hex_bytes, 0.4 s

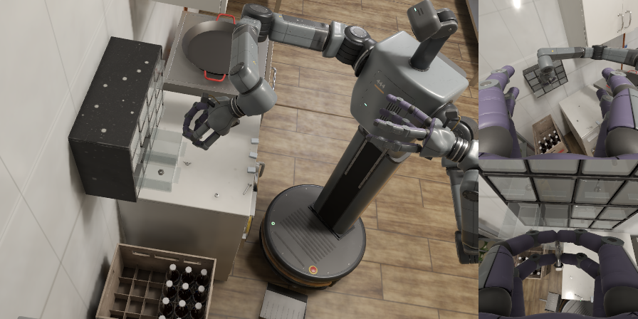R -15 1055 803, -70 72 3, 4 -1 100, 0, tips 22 -10 155, 22 7 155, -22 12 156, -22 -13 155. L 481 815 714, -87 7 49, 48 34 81, 151, tips 22 88 176, 22 -88 176, -22 -88 176, -22 88 176. Camera 2448, 11 82 56, 99 -13 0

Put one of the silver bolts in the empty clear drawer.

A8B6F5A7D75F7DE8A5FFF800800800800800800800800800800800800800800800800800800000800800800800800800800800800800800800
